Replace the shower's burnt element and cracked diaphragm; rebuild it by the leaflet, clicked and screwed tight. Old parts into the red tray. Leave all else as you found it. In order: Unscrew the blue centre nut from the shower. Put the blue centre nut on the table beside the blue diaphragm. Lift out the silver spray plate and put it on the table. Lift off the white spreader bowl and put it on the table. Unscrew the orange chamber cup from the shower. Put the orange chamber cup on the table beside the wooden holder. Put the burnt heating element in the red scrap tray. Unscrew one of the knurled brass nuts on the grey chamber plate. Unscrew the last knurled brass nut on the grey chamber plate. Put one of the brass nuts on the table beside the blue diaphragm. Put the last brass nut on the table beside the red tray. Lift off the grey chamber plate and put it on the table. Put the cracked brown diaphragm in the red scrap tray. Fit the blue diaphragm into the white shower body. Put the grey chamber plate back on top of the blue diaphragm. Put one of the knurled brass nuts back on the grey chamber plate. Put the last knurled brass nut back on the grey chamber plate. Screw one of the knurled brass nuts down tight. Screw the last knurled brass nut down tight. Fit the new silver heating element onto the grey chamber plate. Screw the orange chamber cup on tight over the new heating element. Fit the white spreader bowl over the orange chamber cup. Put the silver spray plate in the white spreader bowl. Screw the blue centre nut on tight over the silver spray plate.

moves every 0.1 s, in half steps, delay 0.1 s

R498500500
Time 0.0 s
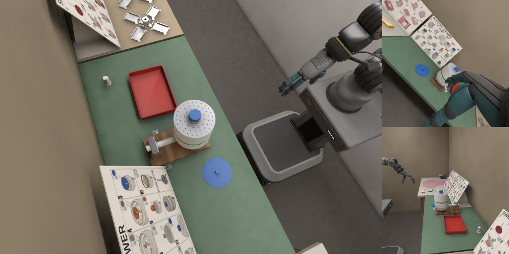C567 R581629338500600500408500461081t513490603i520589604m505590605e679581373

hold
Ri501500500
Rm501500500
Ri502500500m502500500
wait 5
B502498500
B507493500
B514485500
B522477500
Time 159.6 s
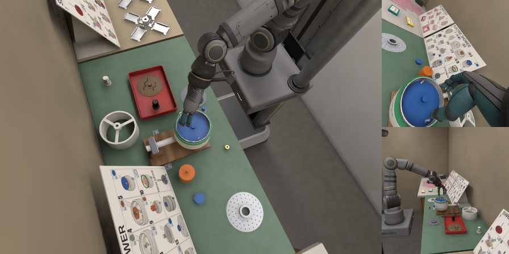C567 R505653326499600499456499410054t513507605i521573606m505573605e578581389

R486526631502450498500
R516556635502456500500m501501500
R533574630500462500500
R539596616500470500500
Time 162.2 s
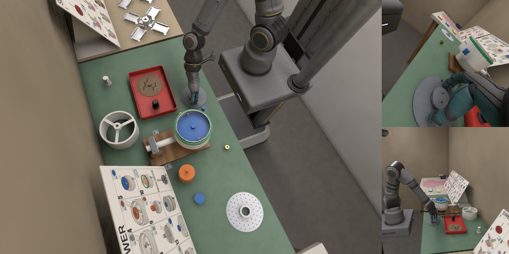C567 R511696368500600500500500400058t513504605i520574606m506575605e547587420

Rt500504500i500494500m500495500
Rt500504500m500495500
Rt500504500i500495500m500495500
Rt500504500i500495500m500495500
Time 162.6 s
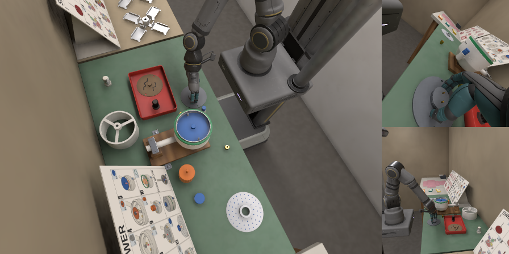C567 R511696368500600500500500400047t513509605i520568605m506568605e547587420

Rt500504500i500495500m500495500
Rt500499500i501500500m499500500
Rt500508499i500498499m500498499
Rt501516497i499494499m500494498
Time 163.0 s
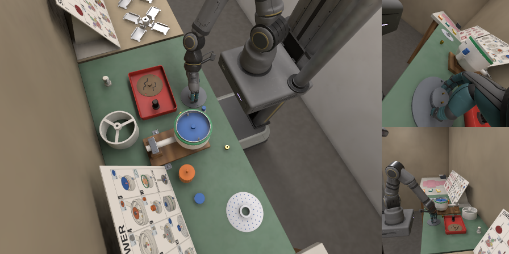C567 R511696368500600500500500400042t513510605i520565605m506565605e547587420

Rt501522496i499490499m500491498
R500490500t501519497i499490499
R500472500t501520496i499488498m499489497
R498440500
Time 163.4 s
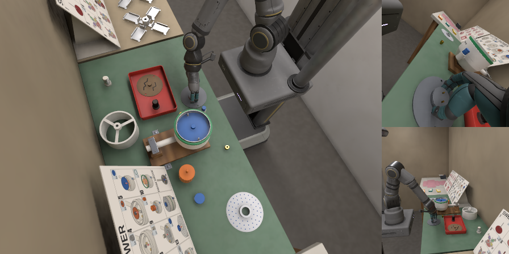C567 R511696368500600500500500400039t513513604i520565605m506564605e548586420

R498406500
R499378492
R499364480500500498500
R498360453e609508353
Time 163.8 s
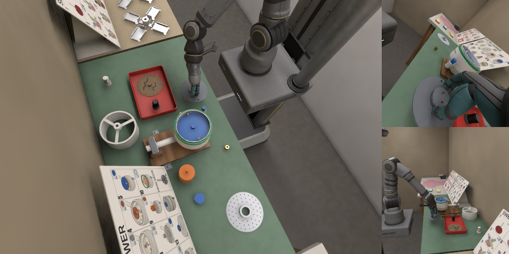C567 R510681368499600500499500400038t513513604i520564605m505564605e563580407

R495366429498498498500
R495384402498496500500
R494412380498494500500
R492446364
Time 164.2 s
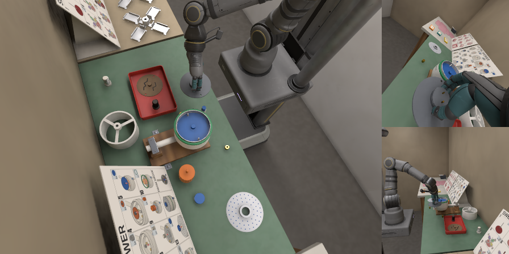C567 R510657357500600501500501400038t513513604i520564605m505563605e579582385

R492480354498494498500
R492512364498496500500
R493536386
R494552423498498502500
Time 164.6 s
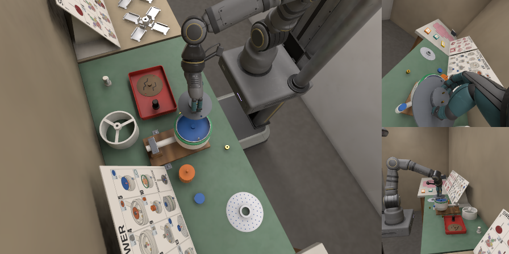C567 R509652332501600501504501400038t513513604i520564605m505563605e574582384

R497554459
R498540486
R498522498
hold
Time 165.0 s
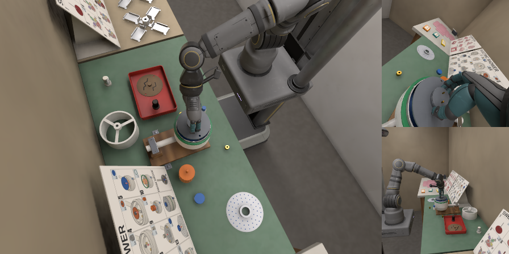C567 R509660322501600501505501400038t513513604i520564605m505563605e572586375

R498500502
hold
hold
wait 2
R500500502498504498500
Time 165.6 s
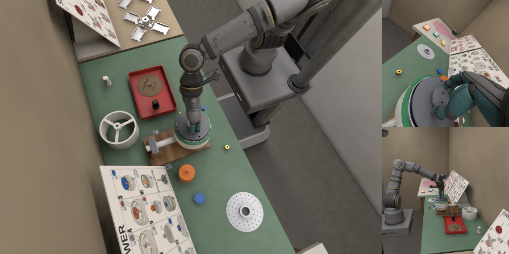C567 R508662321500600500505500400038t513513604i520564605m505563605e571586375

R500504502498508498500
R500508500t502521496i498488498m501490498
R498510500500504498500
R498510500
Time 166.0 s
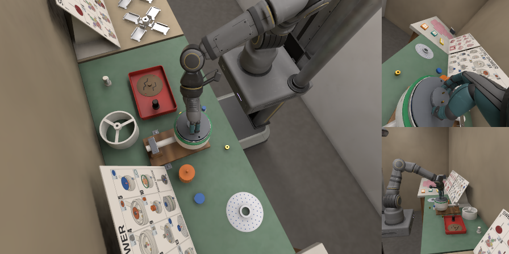C567 R509663321501600500501500400038t513513604i520564605m505563605e571586375

R498510502
R498512502
R500512502
R500512502
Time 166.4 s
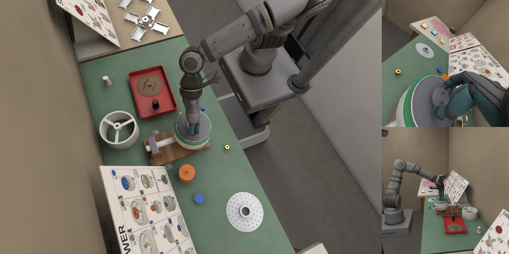C567 R508665321502600500501500400038t513513605i520564605m506563605e571586374

R500510502
R498512502
R498512502
hold
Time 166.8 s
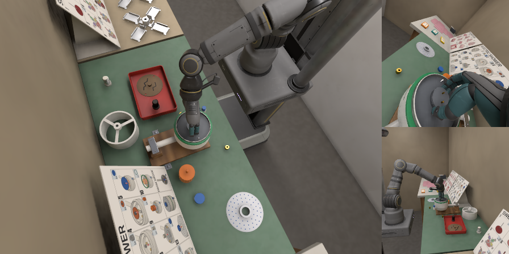C567 R508667321502600500501500400038t513513605i520564605m506563605e570587373

R498498502
hold
hold
R500500500
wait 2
Rt502520496i498489498m500491498
Rt501510499i499495499m500496499
R500502502t500499500i501500500m500500501
R500500502i500501500m500501500
Rt500499500i500502500m500502500
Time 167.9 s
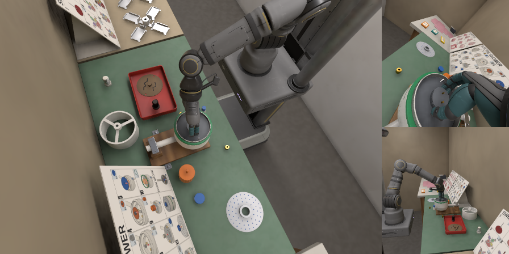C567 R509667321502600500501500400040t513511605i520564605m506564605e570587373

Rt500499500i500502500m500503500
R498496502t500497500i500503500m500504500
R498482500t500492500i500508500m500510500
R498460502500502500500t500493500m500510500
R497432510500510500500t500496500m500506500
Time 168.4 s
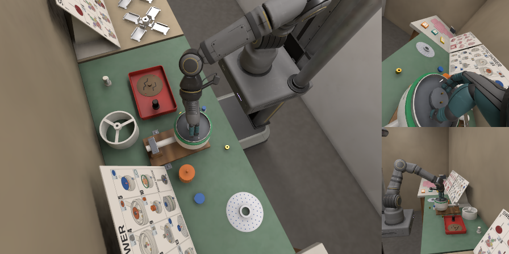C567 R508666321502600500501500400053t513506605i520571605m506571605e570587373

R491410523500522502500t500500499m500501500e519472565
R483416538500538502500t500501500
R479436550502552500500e547486543
R474454557502562498500e567504499
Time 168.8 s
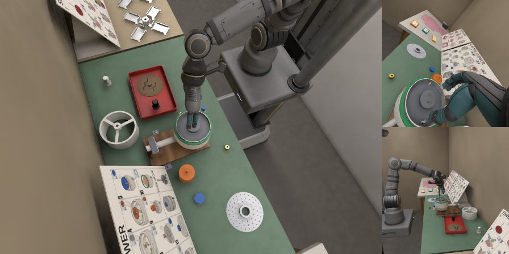C567 R507651326500600499485500401057t513504604i520574605m506575605e574582383

R473474565502570500500
R470502571500578502500
R470552571500576502500
R474596561500566502500
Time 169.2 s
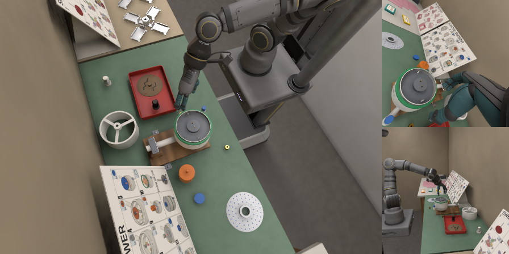C567 R502649337501600500444500417057t513504605i520574605m506574605e586584381

R480628546502548500500
R486642530502532500500
R492636517502518500500
R495618509e401482527
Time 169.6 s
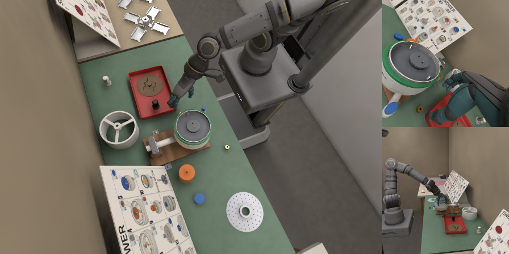C567 R499671345501600500422500437057t513505605i520574605m506574605e585585378

R497590504e433502491
R500568502
R500544500500500502500
hold
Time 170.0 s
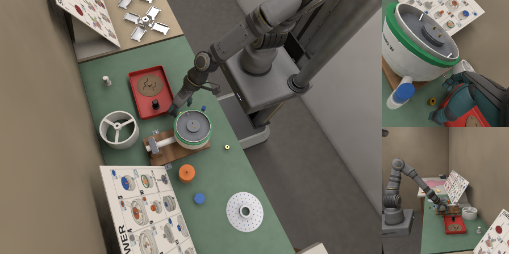C567 R498687346500600500421500439057t513505605i520574605m506574605e572584378

hold
hold
R500508500i500499500m500499500
R500518500t500506500i500493500m500493500
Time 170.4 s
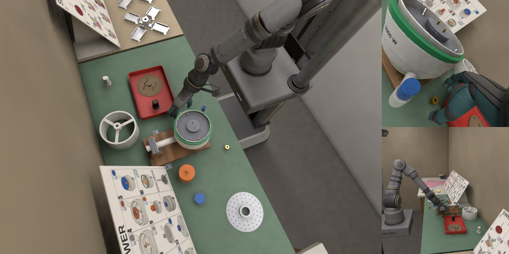C567 R498689346500600500421500439057t513505605i520574605m506574605e571586374

R500526500t500511500i500488500m500488500
R498526500500500498500t500511500i500488500m500488500
R498522500t500510500i500495500m500495500
R498516502t500503500i500496500m500496500
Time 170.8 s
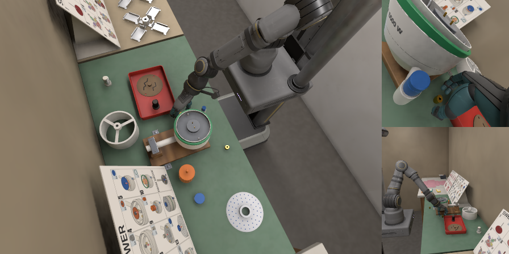C567 R499693345500600500421500439035t513514605i520562605m506563605e571589369

Rt500503500
Rt500503499i500496499m500497499
Rt500502500i500499500m500499500
hold
hold
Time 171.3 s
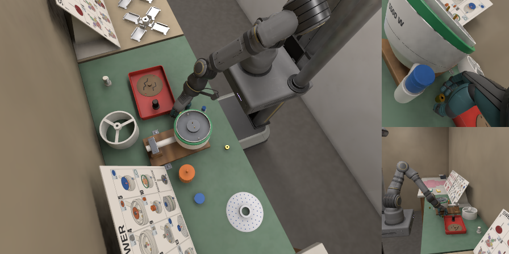C567 R498695346500600500421500439028t513519605i520559605m506560605e571591366

Rt500502500i500497500m500498500
Rt500506500i500495500m500495500
R500500500i500495500m500495500
Rt500505500i500495500m500495500
Rt500505500i500494500m500495500
Rt500505500i500494500m500495500
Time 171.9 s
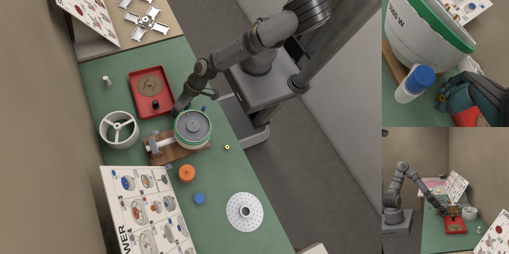C567 R499695345500600500421500439017t513525605i520554605m506555605e571591366

Rt500505500i500494500m500495500
Rt500501500i500494500m500499500
Rt500505498i499497499m500498499
Rt501512496i498496498m500495498
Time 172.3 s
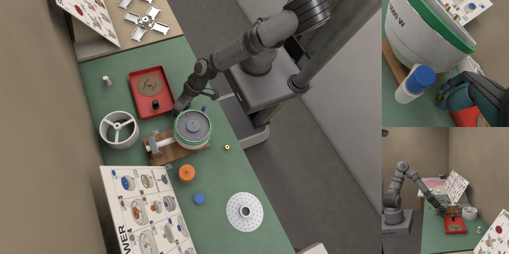C567 R499695345500600500421500439010t513527605i521548606m506551606e571591366

Rt502516494i498495497m499494497
Rt502512496
R498496502
R498480502500498500500
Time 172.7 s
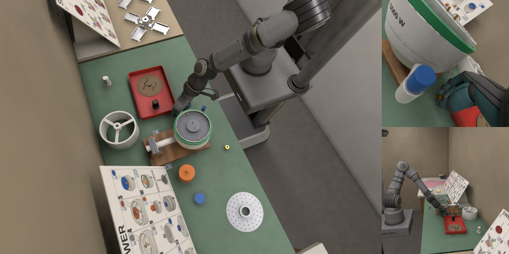C567 R499695345500600500421500439007t513530604i520549606m505550605e571591366

R498456500498492500500
R500420498498476500500t501511496
R498390498498460500500t501512496i499493497e505448616
R498372500500450502500t501513495m500494497e521462600
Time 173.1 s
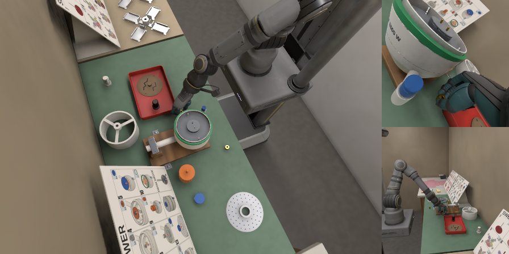C567 R499688345500600500424500435007t513529604i520548605m505550605e571586375

R500366498500446500500t501514495i498492497m500493497e538484548
R505366493502446498500t501515495e541496510
R506364485502446498500
R514388474502450498500
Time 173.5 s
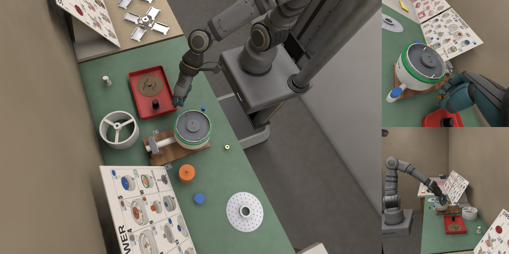C567 R499665344500600499449499414007t513530604i520548605m505550605e576581387

R518424458500456500500
R521480452500462498500
R518526454500466500500e450494530
R515552462498468500500e453500506
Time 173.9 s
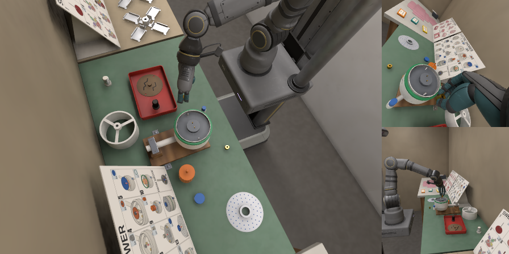C567 R501650339500600500472500404007t513530604i520548605m505550605e576581388

R509554475498478500500e470506482
R504548486
R501530496
R500514500
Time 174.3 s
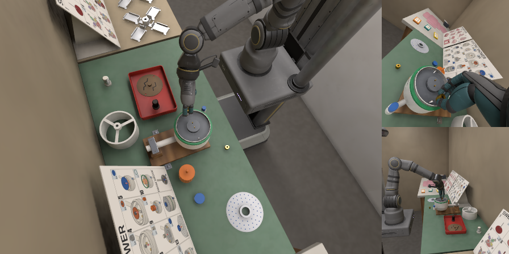C567 R504658333500600500489500401007t513530604i520548605m505550605e570581387

hold
hold
hold
R498500502498500500500
R499500504494500501500
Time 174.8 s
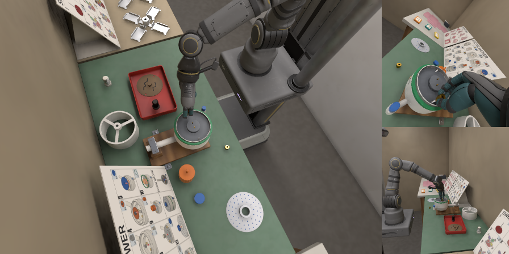C567 R504661332500600500490500401007t513530604i520548605m505550605e569582386

R501502504490500501500
R501506504
R502510502
R500512502
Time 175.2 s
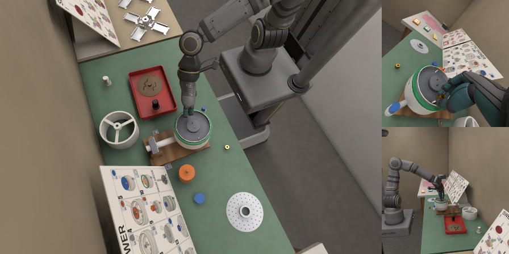C567 R504661333500600495490496401007t513530604i520548605m505550605e569581388

R500512500
R498514502
R498512500
R498508502
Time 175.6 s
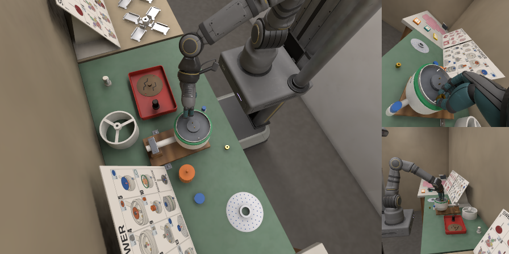C567 R504664333500600495490495401007t512530604i520548605m505550605e568582386

hold
R500500502
hold
hold
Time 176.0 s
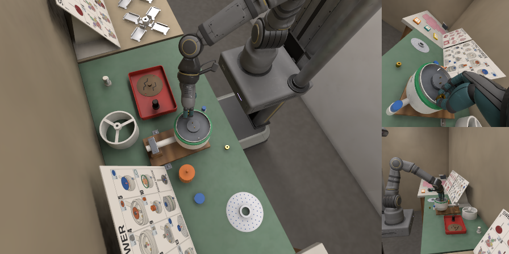C567 R504664333500600495490495401007t512530604i520548605m505550605e568582385

R498500500
hold
hold
Rt500507498i499496499m500496499
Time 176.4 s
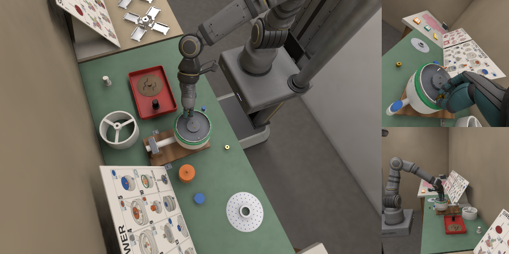C567 R504664333500600495490495401007t512530604i520548605m505550605e568582385

R500502502t500501500i500500501m500499500
Rt500499500i500501500m500501500
R500500502t500498500i500501500m500502500
Rt500498500i500502499m500502499
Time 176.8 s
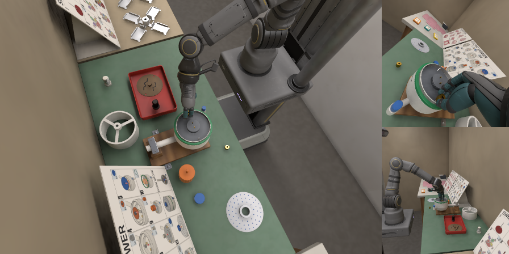C567 R504664333500600495490495401009t512529604i520550606m505551606e568582386

R498496500t500497500i500503500m500502500
R498482500t501490500i500509499m500509499
R502464500t501490500i500508500
R517450496502510498500t500494500m501504500
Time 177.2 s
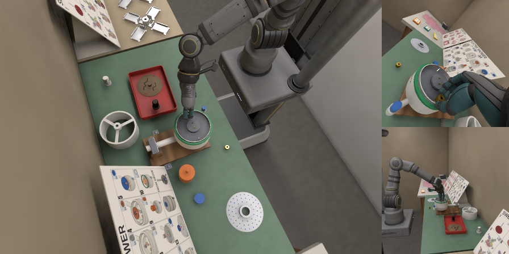C567 R504663333500600495490495401021t513523604i520556605m505558605e568582386

R530442488502522498500t500498500e472488650
R550446474502538498500e476498646
R564450462500552500500
R581464454502562500500
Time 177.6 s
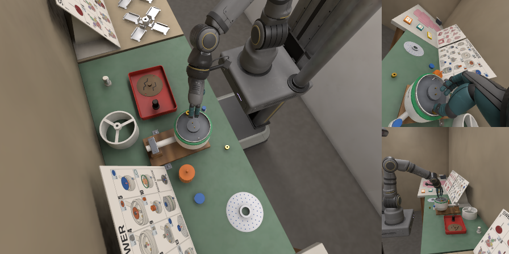C567 R511654330501600497475497403028t513519604i520559605m506560605e565580407

R589490452502566500500
R591514452502568498500
R592540450502566498500
R589568452502566498500
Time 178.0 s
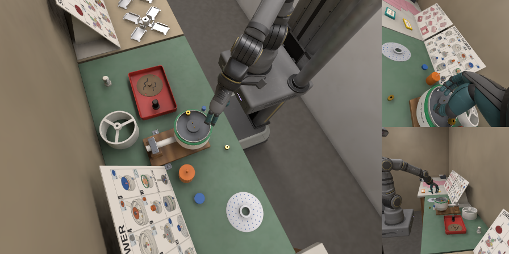C567 R526652321500600499438499421028t513519604i520559605m506560605e573579411

R579592456500560500500
R561614466500548500500
R544620476498534500500
R526616485498520500500
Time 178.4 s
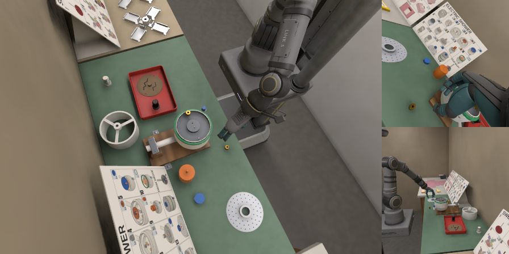C567 R540669314499600500415500447028t513519604i520559606m506560605e573579397

R513600494498510500500
R504578499
R500554502
R500528502
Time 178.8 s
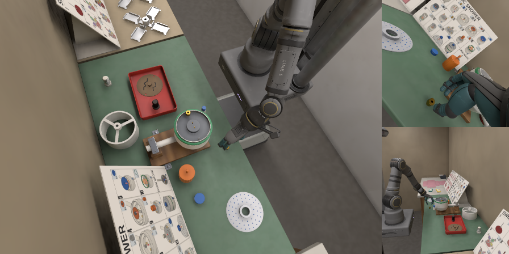C567 R543687313499600500412499453028t513519604i520559606m506560605e569583383

hold
hold
hold
R498510500
R498524498500500498500
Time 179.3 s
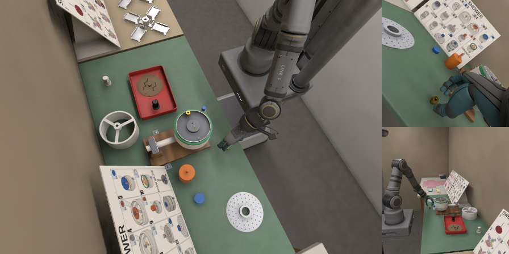C567 R543689313499600500412499453028t513519604i520559606m506560605e568584380

R498530498
R498526500
R498516502
hold
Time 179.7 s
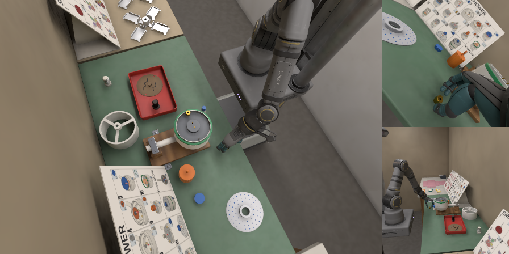C567 R543693312500600500412500453028t513519604i520559606m506560605e567585376

hold
hold
Rt500503500i500496500m500497500
Rt500505500i500494500m500495500
Rt500505500i500494500m500495500
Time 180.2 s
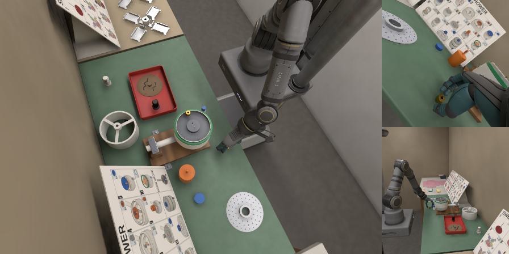C567 R543695312500600500412500453027t513519604i520559606m506559605e567586376

Rt500505500i500494500m500495500
Rt500504500i500494500m500495500
Rt500504500i500494500m500495500
Rt500504500i500494500m500495500
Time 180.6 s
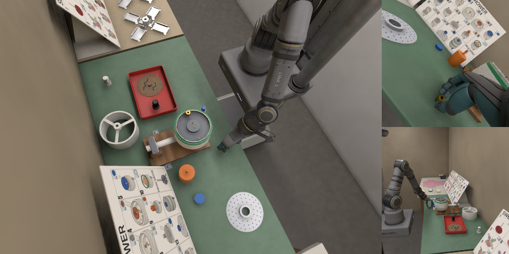C567 R543695312500600500412500453014t513525604i520551606m506553605e567586376

Rt500499500i500499500m500494500
Rt500504499i499497499m500498499
Rt501511497i498494498m499497498
Rt502517495i498492497m499495497
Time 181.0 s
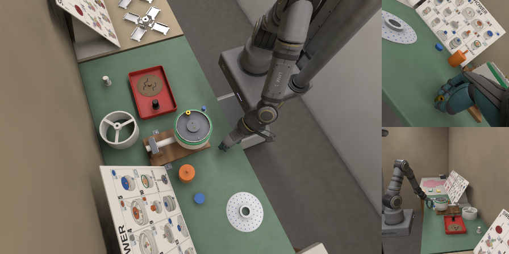C567 R543694312500600500412500453011t513525605i520548606m506548606e567586376

Rt501513496i499494498m499496498
R498496502i499493497m500494497
R498482502500504500500
R498460500500510500500i499494498m500493497
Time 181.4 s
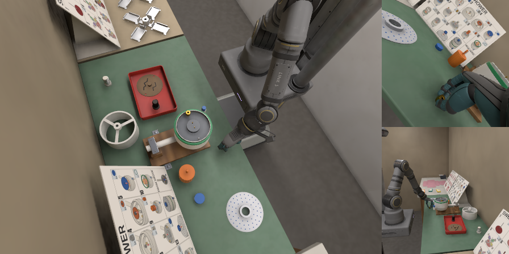C567 R543695312500600500412500452008t513528604i520547606m505549606e567586376

R496424499500530500500
R494394499500550500500
R488370500500568500500t501512496i498495498
R478360501500576500500t501514496i498494498m500492497
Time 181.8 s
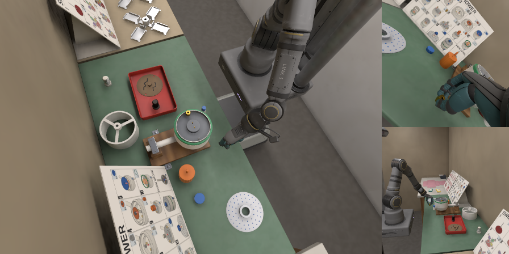C567 R542683312500600500406500467007t513528604i521546605m505549605e569583381

R454360500500582498500t501515495m499491496
R430372499500582498500t501516494i498493497
R402408497502580498500
R386446495502576500500m500490495
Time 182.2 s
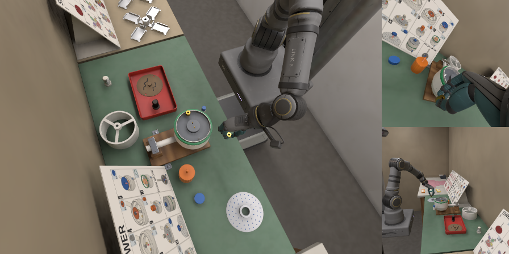C567 R535659312500600499401500515006t513529604i520545605m505550606e569582384

R385496497502570500500
R406532497500558502500
R441548500500538502500
R472544500
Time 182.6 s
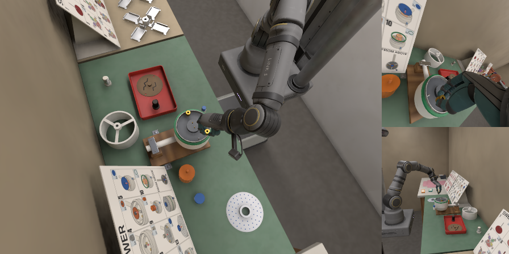C567 R516655311501600500417501555006t513529604i520545605m505550606e561589372

R492528501500506500500
R498512502
hold
hold
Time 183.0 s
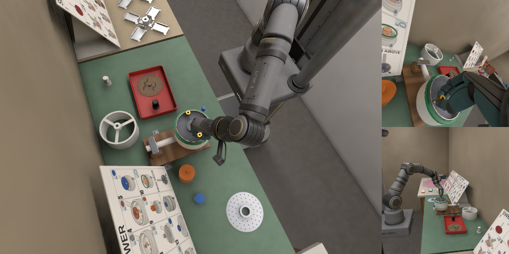C567 R513661311500600500422500562006t513529604i520545605m505550606e559592368

R498498502500500502500
R498500498503500504500
R499502496505500509500
R501506496505500507500
R500510500
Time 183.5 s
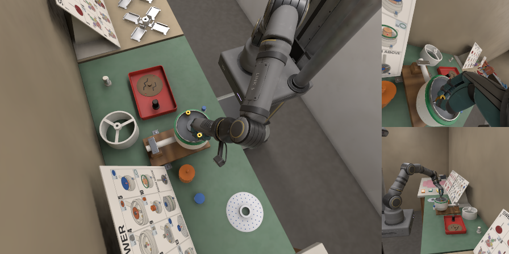C567 R513661310498600501422497562006t513529604i520545605m505550606e559592367

R498512502
R497512504
R497512504
R500512502
